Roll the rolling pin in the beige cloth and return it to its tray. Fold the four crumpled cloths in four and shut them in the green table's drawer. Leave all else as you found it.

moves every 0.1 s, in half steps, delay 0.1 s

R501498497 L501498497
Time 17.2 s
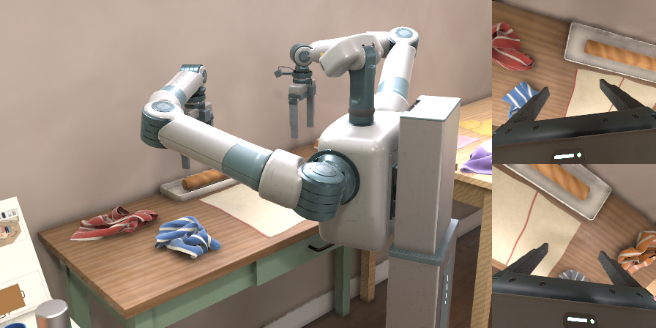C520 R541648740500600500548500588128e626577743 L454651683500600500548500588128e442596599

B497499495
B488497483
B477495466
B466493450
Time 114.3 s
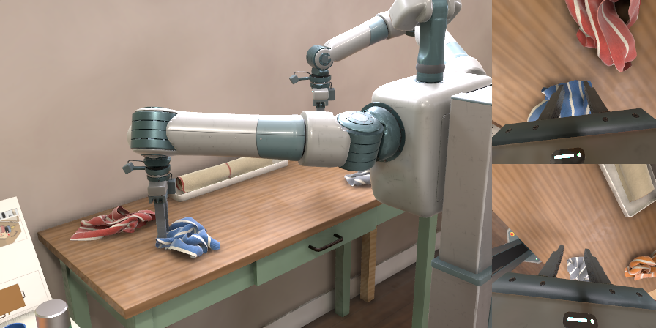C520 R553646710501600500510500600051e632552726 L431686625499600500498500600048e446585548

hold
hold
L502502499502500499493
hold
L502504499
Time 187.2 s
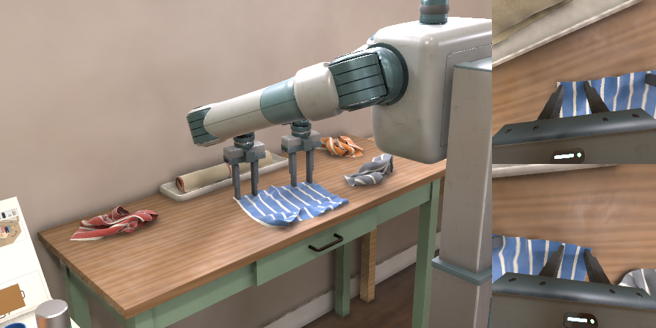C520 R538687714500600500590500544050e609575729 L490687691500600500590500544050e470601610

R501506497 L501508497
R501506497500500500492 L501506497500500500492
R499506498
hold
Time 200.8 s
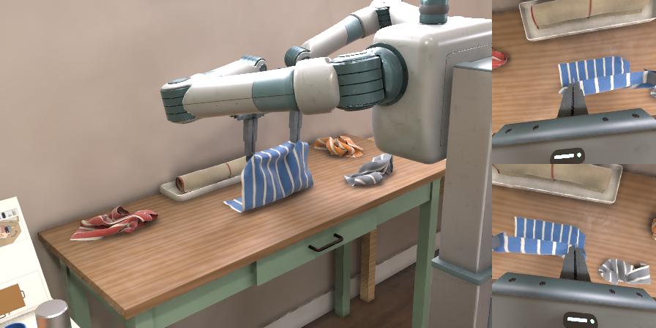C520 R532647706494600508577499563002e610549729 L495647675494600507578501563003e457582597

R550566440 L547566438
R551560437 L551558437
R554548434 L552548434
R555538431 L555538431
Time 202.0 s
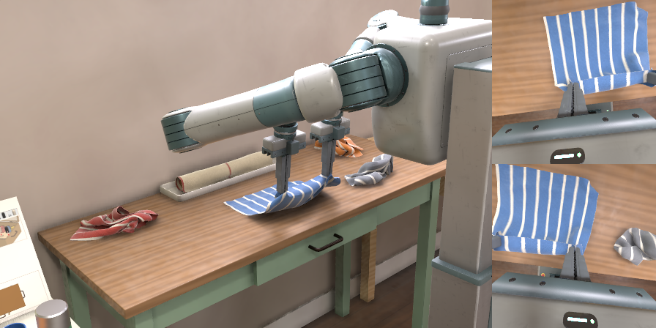C520 R554665679494600507577500563002e609561730 L517665648494600507578500563003e457597589

hold
hold
hold
R495492504 L494492506499500498500
R485488513497500499500 L486486515497500497500
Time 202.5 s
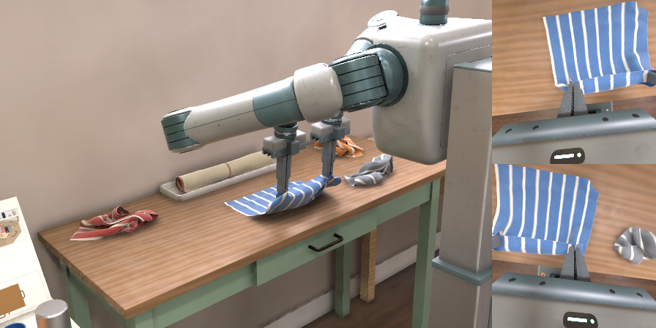C520 R554665678495600507577500563002e609561730 L517665648494600507578500563003e457597589

R471482526494500496500 L474480530494500496500
R462480538492500494500 L464478539494500494500
R456480544492500494500 L459480547494500494500
R454484547492500494500 L457484548494500494500
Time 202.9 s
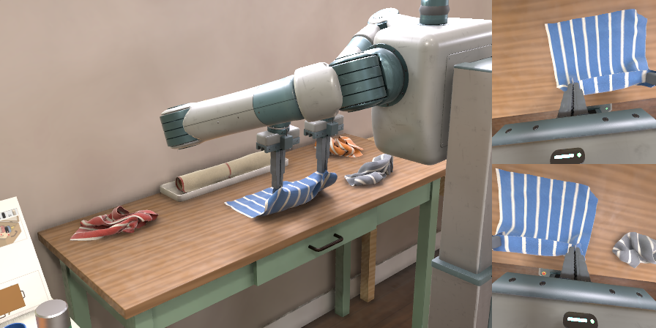C520 R550663683497600504577500563002e610559730 L513662653497600504578500563003e457595589

R457490548494500496500e491492497 L457490550494498496500
R457496548495500497500 L457496550
R457504550 L458506552497500499500
R458516552 L458516552
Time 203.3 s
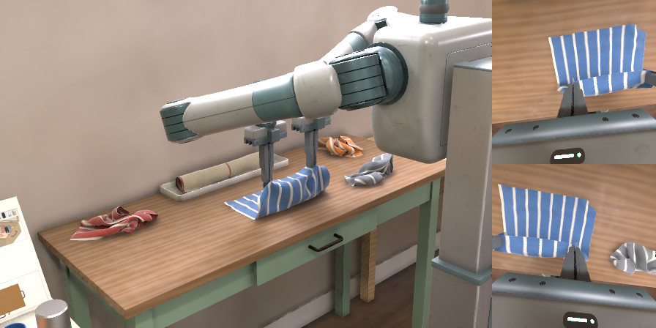C520 R542661691500600500578500563002e609558730 L506661661500600500577500563003e457592591

R459524554500500500500 L458524552
R459530554 L460530551
R462534550 L461534549
R463536548 L462536546
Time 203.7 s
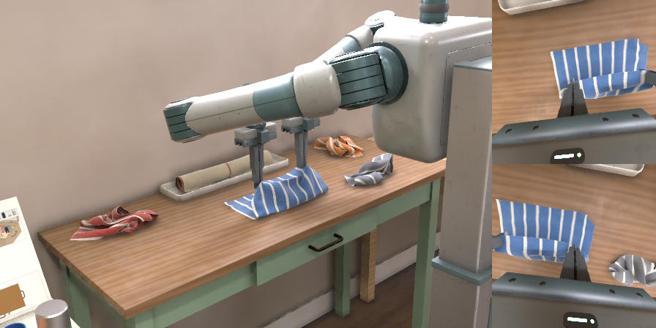C520 R535665699501600500578500563002e607561729 L499665670500600499578500563003e459592595

R466538545 L464538545
R467542540e473534488 L468542542
R469548540 L469546540e518518528
R472550537 L470550537e519520525
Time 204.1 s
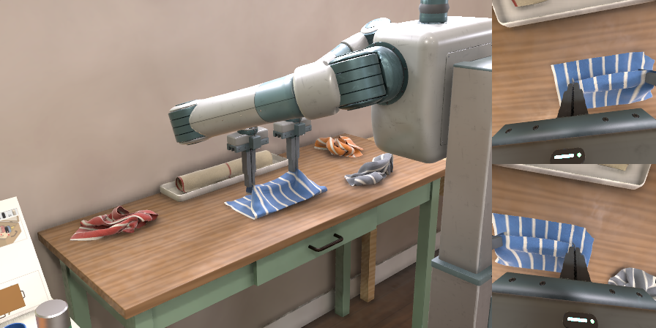C520 R529672707501600500578500563002e603567728 L493672677500600499578500563003e461595598

R476546531 L476544531e518516523
R482536523 L480536523
R490524514 L489522512
hold
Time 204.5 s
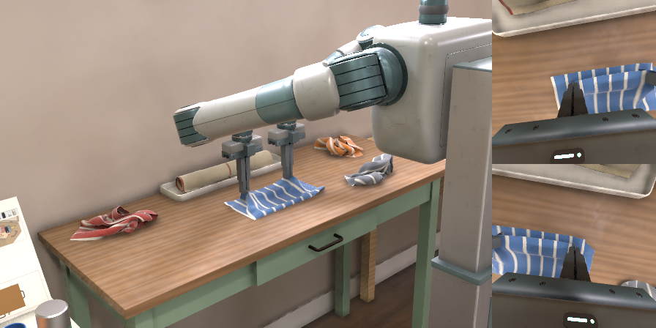C520 R525680712501600500578500563002e600572726 L489679682500600500578500563003e463597602

hold
R501498497
hold
L502498499
hold
R502498499 L502500499
R501502502 L501502502
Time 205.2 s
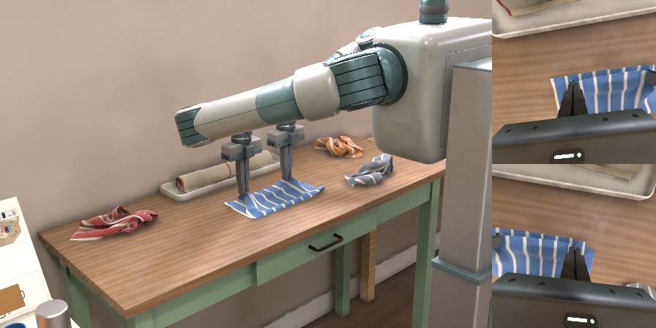C520 R525680712500600500578500563002e599573725 L488680683500600500578500563003e464598602

R497506503 L497506505
R494510506 L496510508
R494510508 L494512508
R494510508 L494512506
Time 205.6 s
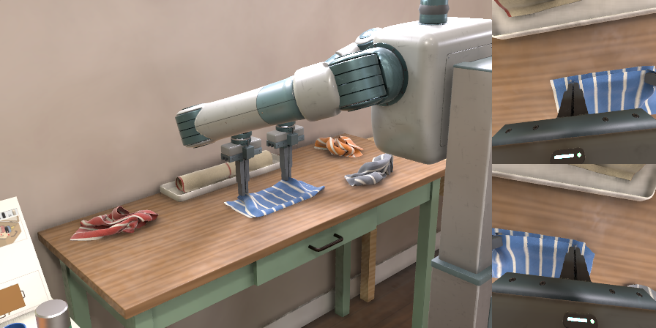C520 R524681713500600500578500563002e599574725 L488681683500600500578500563003e465599603

L496508506
hold
hold
hold
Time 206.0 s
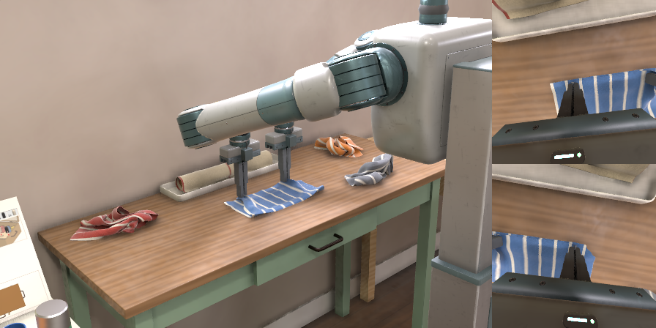C520 R523683714500600500578500563002e598575725 L487683684500600500578500563003e465599603

hold
R505498503500500500514 L499498496499500498514
R508498504500500500531 L496498493499500498531
R511498507 L492498490
R513498506500500500517 L492498490500500500516
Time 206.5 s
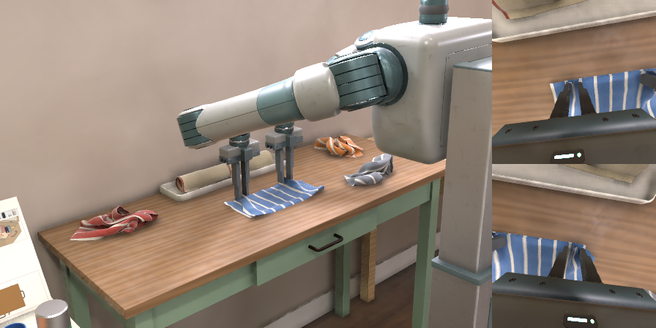C520 R524683714500600500578500563033e598575725 L486683684500600500578500563034e465599603

R513498506 L492498490
R510496505 L492496490
R510490505 L493490492
R508478504 L493478492
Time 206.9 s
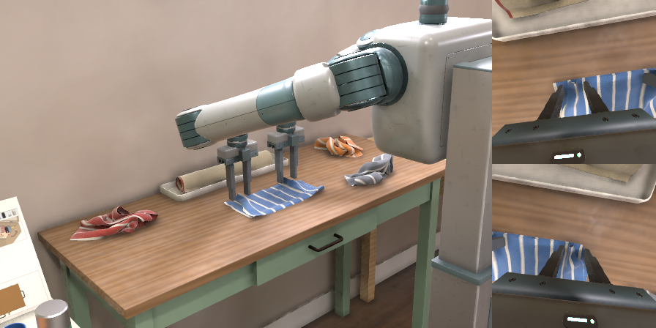C520 R525683716500600500578500563050e600575726 L485683683500600500578500563050e464599602

R509462503 L494460494
R509444503 L496444493
R509428503e516456510 L496428493
R508422504e513452508 L496422493e485458499
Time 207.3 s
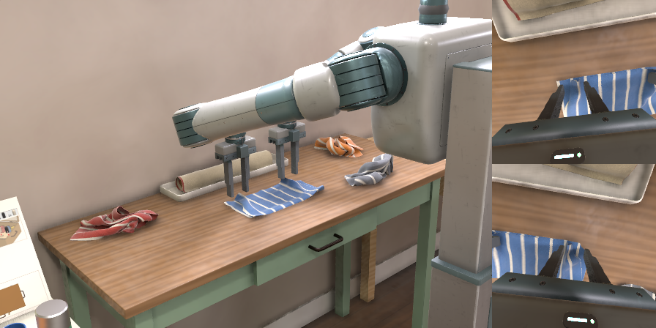C520 R526678716500600500578500563050e602572727 L484679682500600500578500563050e463597600

R504438501e503462503 L496440495
hold
L501488497
hold
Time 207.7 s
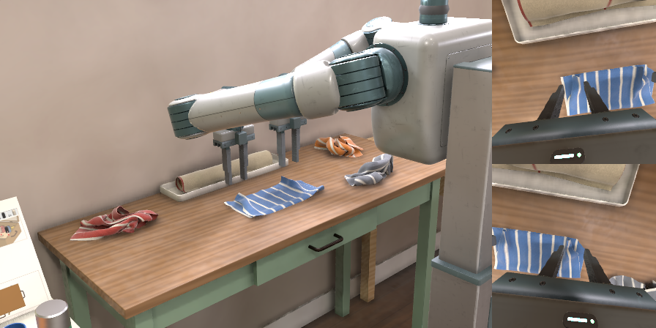C520 R527668717500600500578500563050e604565728 L483668681500600500578500563050e460591600

hold
R499506496 L504504501
R496514493501500502497 L507512502500498500497
R492528488 L511526503
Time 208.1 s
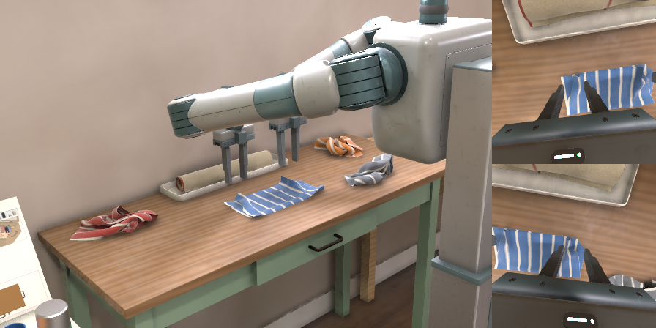C520 R527668717500600500578500563050e604565728 L483668681500600500578500563050e460591600

R489538487 L512538504
R490546489 L509544503501500502500
R493550492 L507548502
R496550495 L504550499
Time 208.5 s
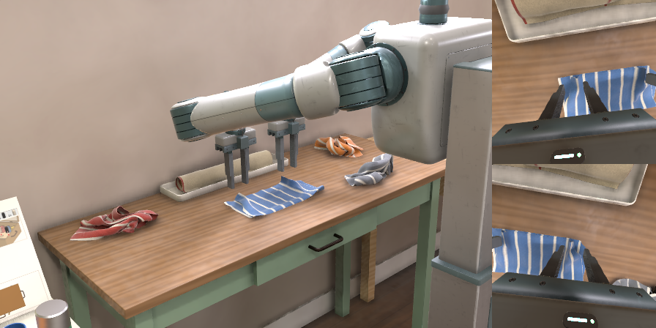C520 R525674715500600500578500563047e602569727 L484674682500600499577500564047e462594601

R501550496 L504548499
R501544497 L504542499
R501536497e484524490 L504534499
Re492514494 L502520499
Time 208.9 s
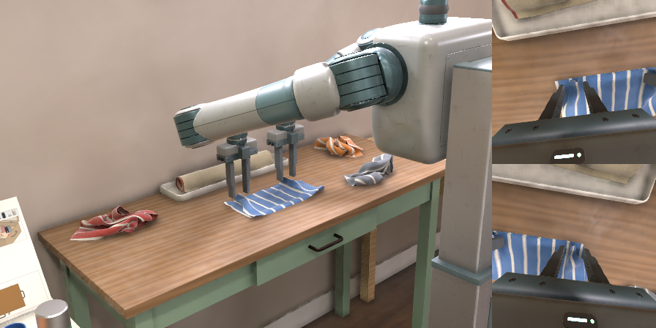C520 R525682715500600500578500563047e600575726 L485682682500600500577500563047e464599601

R502508499
hold
R502498499
hold
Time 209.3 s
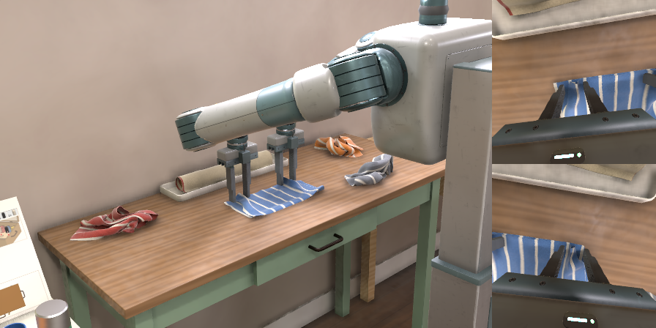C520 R525685715500600500578500563047e599576725 L485685682500600500577500563047e464600601

hold
R501498497500500500497 L501498497500500500497
L502498499
R501498497500500500497 L502498499500500500497
hold
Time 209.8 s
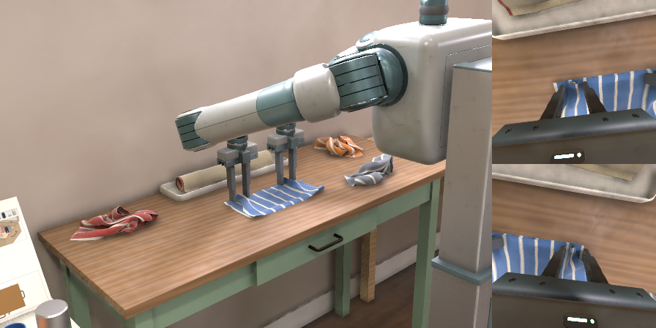C520 R525685715500600500578500563044e599576725 L485685682500600500577500563044e464600601

R499498498500500500497 L502498499500500500497
hold
R501498497500500500497 L502498499500500500497
hold
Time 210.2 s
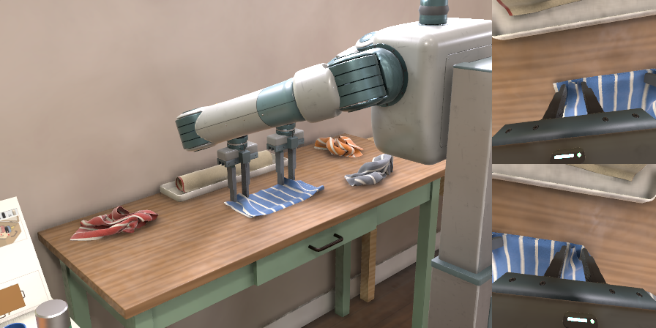C520 R524685715500600500578500563039e599577725 L485685683500600500577500563038e465600602

R504498499500500500497 L501498497500500500497
R502498499
R502498499500500500497 L501498497502500499497
hold
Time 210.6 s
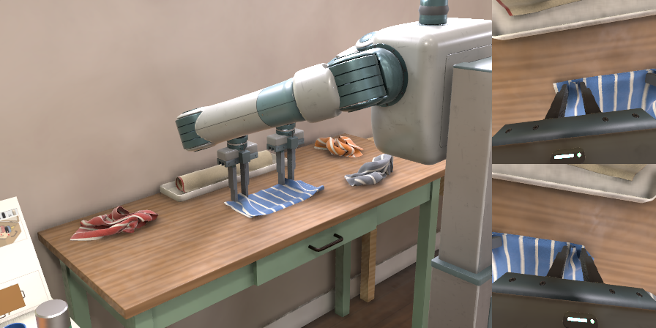C520 R524685715500600500578500563033e599577725 L485685683500600500577500563032e465600602

hold
hold
hold
R501498497500500500497 L502498499500500500497
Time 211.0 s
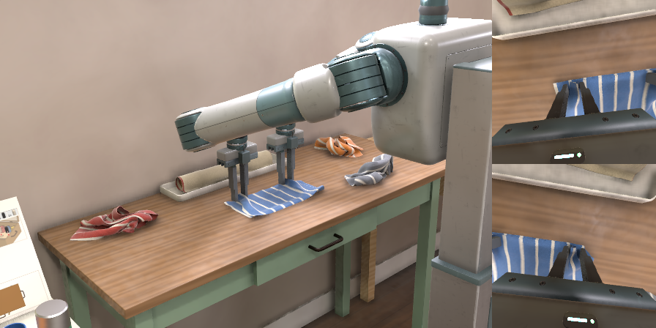C520 R524685715500600500578500563030e599577725 L485685683500600500577500563029e464601601

L504498499
R499498498500500500497 L504498499500500500497
hold
R501498497500500500497 L502498499501500502497
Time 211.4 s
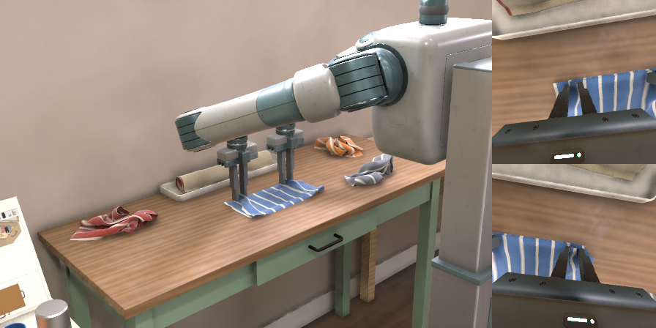C520 R524685715500600500578500563024e599577725 L485685683500600500577499563023e464601601

hold
R503498497500500500497 L502498499500500500497
hold
R502498499501500502497 L502498499500500500497
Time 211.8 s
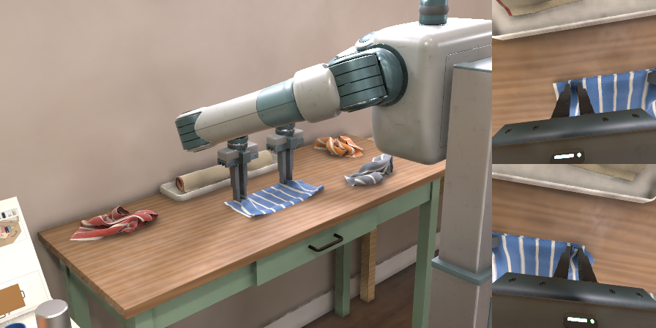C520 R524685715500600500578500563018e599577725 L485685683500600500577500563017e464601601

hold
hold
hold
R501498497500500500497 L501498497500500500497
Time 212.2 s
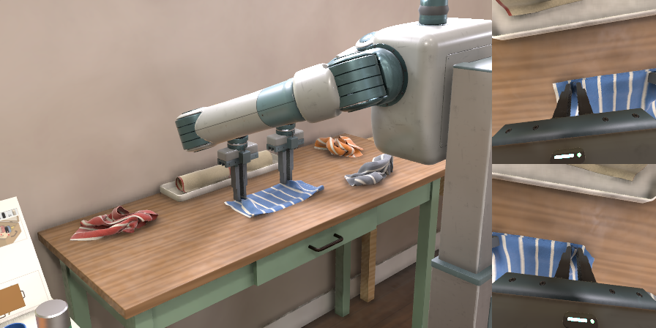C520 R524685715499600500578501563015e599577725 L485685683500600500577500563014e464601601

L502498499
R499498496500500500497 L504498499500500500497
hold
R502498499500500500497 L501498497500500500497
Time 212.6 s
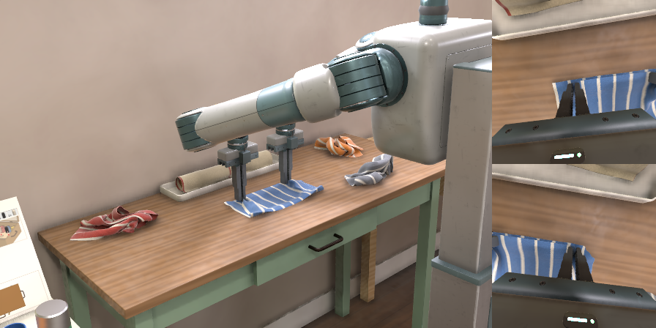C520 R524685714499600500578501563008e599577725 L485685683500600500577500563006e465601601

hold
hold
hold
hold
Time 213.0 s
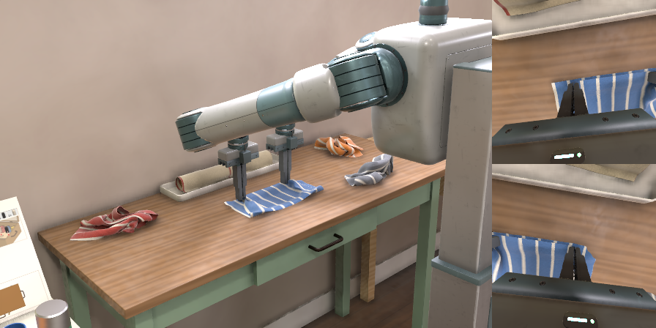C520 R524685714499600499578501563003e599577725 L486685683501600501577499563003e465601601

R504494501 L499494496499500503507
R504488501 L499488496
R504480501 L499480496
R504474501 L499474496
R504472501 L497470497
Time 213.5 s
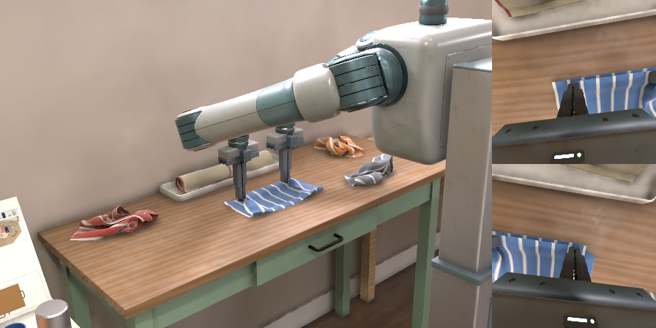C520 R524683714499600499577501563003e599576725 L486683683500600500578500563003e464600602

R504470501 L497470497e496480506
R504474501 L499472498
R504478501501500497500 L499478498
hold
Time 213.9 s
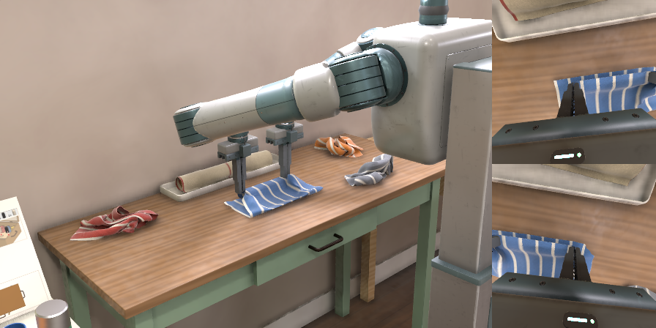C520 R524679714499600499578501563003e600574726 L486679683500600501578500563003e463598601

R504492501 L499492496
hold
hold
hold
R504504501 L499504496
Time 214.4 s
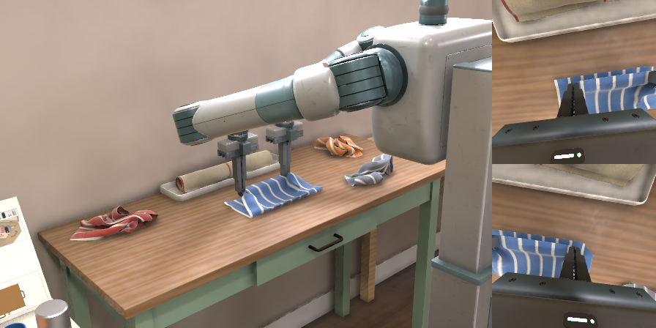C520 R524678714499600499578501563003e600573726 L486678683500600500578500563003e463597602

R504508501 L499510496
R504514501 L499514498
R502514499 L502516499
R498514494e482508491 L505514503
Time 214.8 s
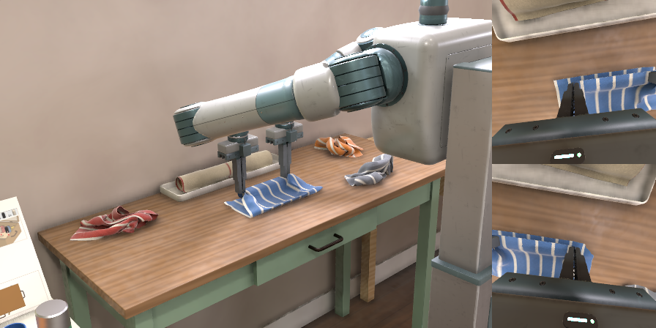C520 R524679714499600499578501563003e600574726 L486679683500600500578500563003e463597602

R495512491 L510512505
R490510489502500499500 L513510506
R489510487 L515510508
R487510487 L515510508
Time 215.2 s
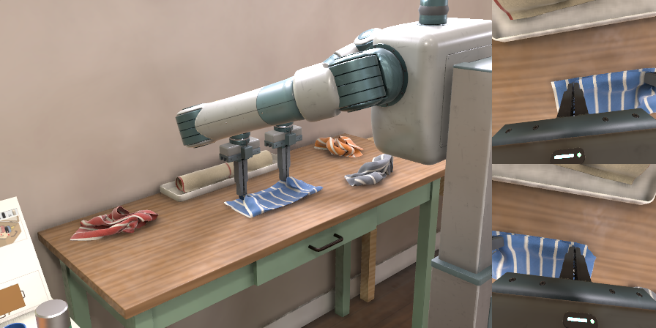C520 R522682713500600500578500563003e598574725 L487682684500600500577500563003e465599603

R490510489 L516510510
R490510489 L516510510
R491510490 L513510508
R493506492 L510508505500500500500
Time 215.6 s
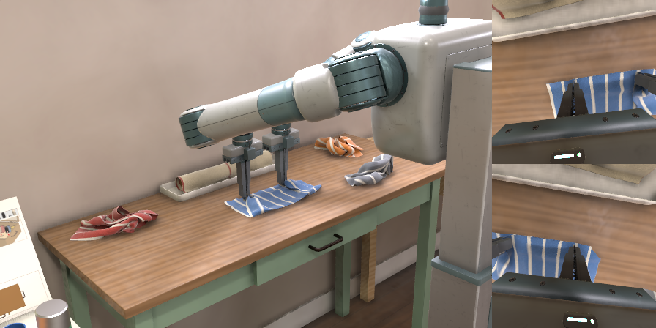C520 R520684711500600500578500563003e595576723 L489683686500600500577500563003e466600605

R496504495
hold
hold
R502504499500500500507 L499504498500500500510
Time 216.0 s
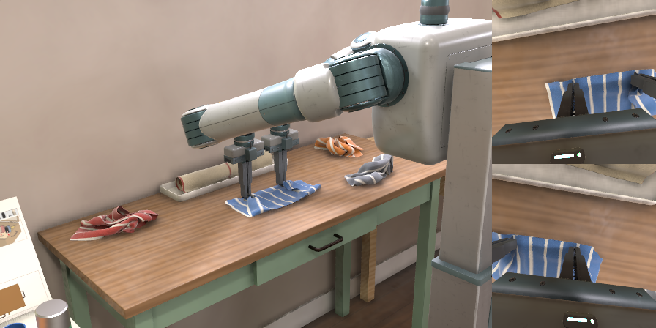C520 R520684711500600500578500563003e594577722 L490684686500600500577500563003e467600606

R507502502 L496502495500500500507
R511500507500500500507 L491500492500500500503
R515494508 L490496489
R518494509500500500506 L487496485500500500512
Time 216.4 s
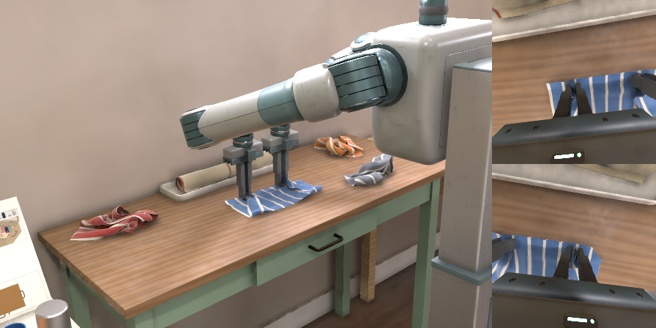C520 R520685712500600500578500563018e595577723 L489685686500600499577501563017e467601606

R518498509 L487496485
R516500511500500500507 L487498485500500500506
R516502511 L487500487
R516502511500500500506 L487502487500500500507
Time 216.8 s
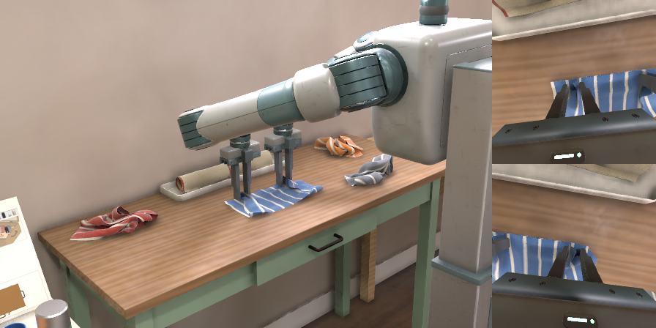C520 R523684713500600500578500563031e597577724 L487684684500600499577501563030e466600603

R516502511 L487502487
R516502510500500500507 L487502485500500500506
R518502509 L487502485
R518502509500500500506 L485502486500500500507
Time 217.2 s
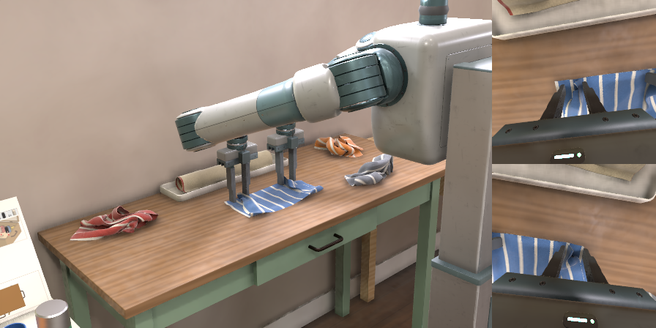C520 R525685715500600500578500563044e599577725 L484685682500600499577501563043e464601601

R516502511 L487502487
R516502510 L487500487
R511500507 L491500490
hold
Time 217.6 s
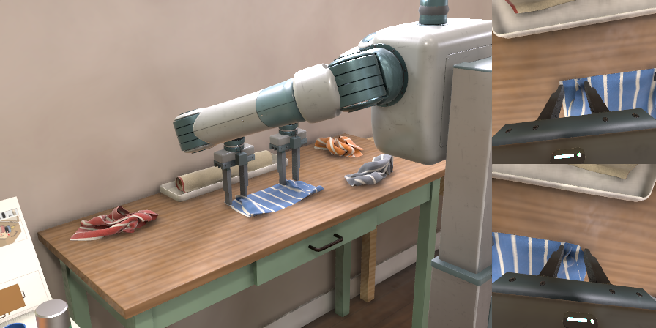C520 R527686717500600500578500563050e602577726 L482685680500600499577500563050e463601599

R504498501
hold
hold
R501490497 L502490499
R501480497 L502480499
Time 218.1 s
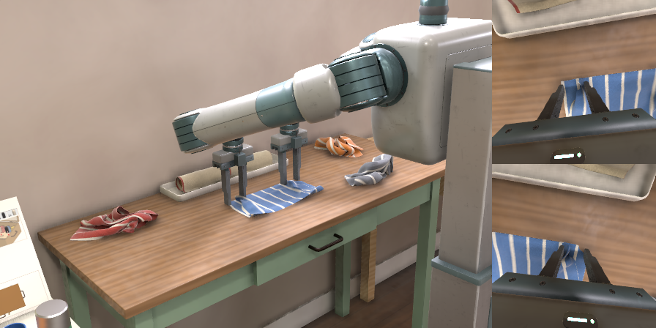C520 R528686718500600500578500563050e602577726 L481686680500600499577500563050e463601598

R501466497 L502466499
R502456499 L501456497
R502450499 L503450497
R502448499 L503448497
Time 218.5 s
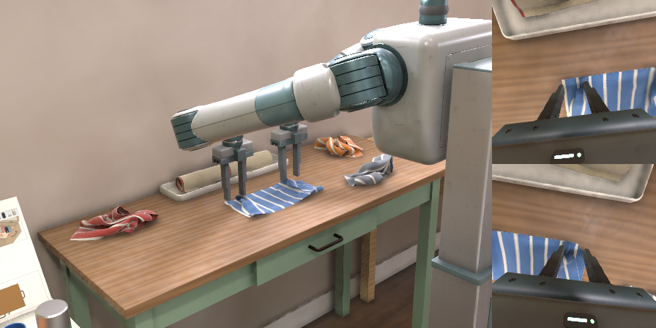C520 R528681718500600500578500563050e603575727 L481681680500600499577500563050e462599598

R501456497e501472502 L502454499
R502464499 L502464499
R502476499 L502478499
hold
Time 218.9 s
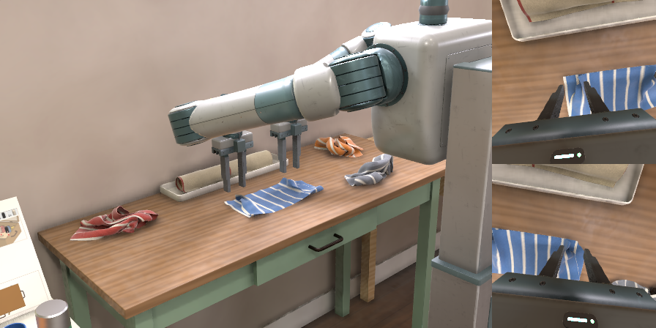C520 R528674718500600500578500563050e604570728 L482674680500600499577500563050e461595598

hold
L501496497
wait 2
R500494494500500500503 L498490488503506503500
R499490490500500500505 L495484478504514507500
